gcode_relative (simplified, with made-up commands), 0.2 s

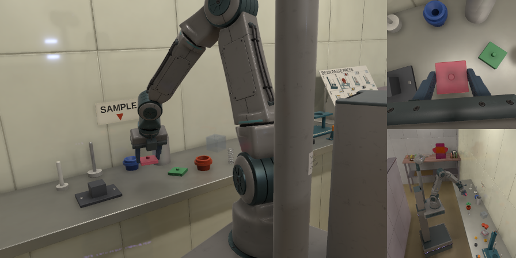R 526 -30 100, 45 -21 -87, -43 -90 -1, 57. Base. Camera -257 528 423, 69 -69 -24, -72 -70 -6

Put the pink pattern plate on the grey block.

G91 G1 X12.8 Y39.5 Z-2.1 A-0.4 B-0.1 C2.4 S54.0
